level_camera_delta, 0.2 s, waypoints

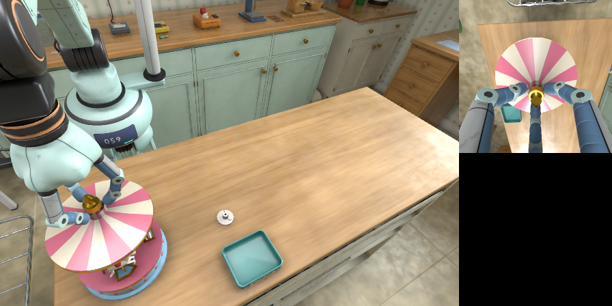R -209 334 211, 0 100 0, 10 0 100, 32, tips 0 -24 146, 21 12 146, -21 12 147. Base. Camera 548, 2 71 70, 100 -3 0

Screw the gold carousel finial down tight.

R500499501500476500501t500500500i500500500m499501500 B500500500
